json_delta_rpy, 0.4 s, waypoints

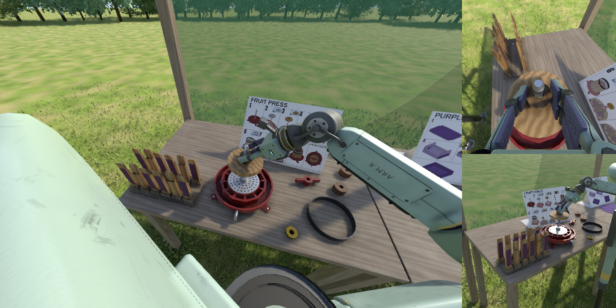R 551 246 981, -11 70 -71, 99 16 0, 40. Base. Camera 220 51 1350, 56 45 -69, 62 -78 0

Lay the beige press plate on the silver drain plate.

{"arm": {"position": {"x": 0.2, "y": 0.1, "z": -68.6}, "rotation": {"roll": -0.2, "pitch": -0.1, "yaw": 0.0}, "grip": 0.30}}
